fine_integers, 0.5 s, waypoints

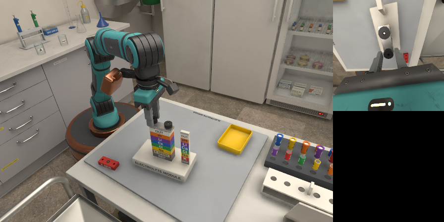R 928 -14 199, 0 0 -100, 59 -81 0, 33. Camera 1478 -254 649, -72 38 -58, 50 86 -7
92778,-1424,19911,-29857,-9742,46,3325

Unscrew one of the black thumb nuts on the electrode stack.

92762,-1451,19994,-22304,-22039,-21,25
